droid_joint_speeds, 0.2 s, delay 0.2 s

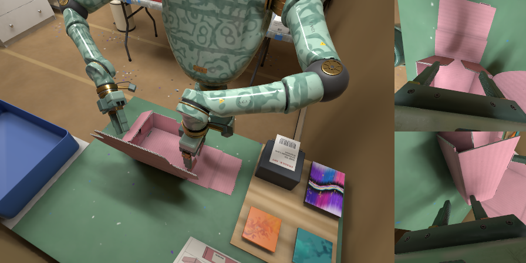R joints 60 55 -85 110 48 -27 91, 499 -137 892, 53 60 -60, -2 72 70, 45. L joints 85 31 -95 95 109 -97 5, 479 132 907, -1 0 -100, 100 1 -1, 94. Torso joints 346. Base. Camera 779 269 1474, -53 -23 -81, -42 91 1

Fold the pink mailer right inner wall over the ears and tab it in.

[-0.04, -0.20, 0.10, 0.03, -0.06, -0.27, 0.21, 0.59, -0.04, 0.01, 0.00, 0.04, -0.16, 0.07, 0.04, 0.33, 0.001, 0.000, 0.000, 0.00]
